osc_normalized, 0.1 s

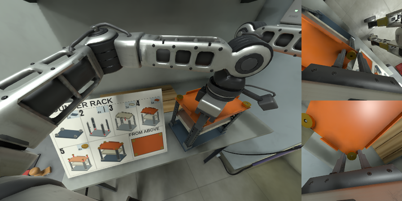R 580 -208 228, 0 0 -100, 1 100 0, 37. L 346 -102 228, 0 0 -100, -85 52 0, 37. Base. Camera 120 19 507, 70 17 -69, 23 -97 0

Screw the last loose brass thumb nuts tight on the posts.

[-0.002, -0.002, -0.002, 0.002, 0.005, 0.348, 0.32, 0.000, 0.000, 0.000, 0.002, -0.003, 0.343, 0.32, 0.000, 0.000, 0.000]
